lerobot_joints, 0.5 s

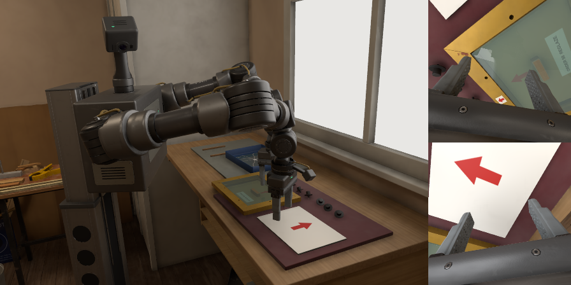R joints 105 19 -112 99 -70 13 19, 527 -148 69, -1 2 -100, -50 -87 -1, 80. L joints 105 4 -110 89 -71 15 62, 530 46 70, 0 0 -100, -92 38 -1, 80. Torso joints 669. Base. Camera 394 -1080 556, -6 96 -28, 100 5 -5
{"right_j1.pos": 105.5, "right_j2.pos": 19.0, "right_j3.pos": -112.1, "right_j4.pos": 99.0, "right_j5.pos": -70.2, "right_j6.pos": 12.6, "right_j7.pos": 19.1, "right_grip.pos": 73, "left_j1.pos": 104.5, "left_j2.pos": 4.3, "left_j3.pos": -110.3, "left_j4.pos": 89.2, "left_j5.pos": -70.7, "left_j6.pos": 14.5, "left_j7.pos": 62.3, "left_grip.pos": 73, "t1.pos": 668.6, "forward.pos": 0.0, "left.pos": 0.0, "turn_left.pos": 0.0}

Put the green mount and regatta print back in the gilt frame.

{"right_j1.pos": 103.7, "right_j2.pos": 24.1, "right_j3.pos": -117.1, "right_j4.pos": 74.6, "right_j5.pos": -71.9, "right_j6.pos": 19.1, "right_j7.pos": 21.7, "right_grip.pos": 73, "left_j1.pos": 103.7, "left_j2.pos": -6.9, "left_j3.pos": -110.0, "left_j4.pos": 80.0, "left_j5.pos": -69.7, "left_j6.pos": 16.7, "left_j7.pos": 106.8, "left_grip.pos": 73, "t1.pos": 670.3, "forward.pos": 0.0, "left.pos": 0.0, "turn_left.pos": 0.0}
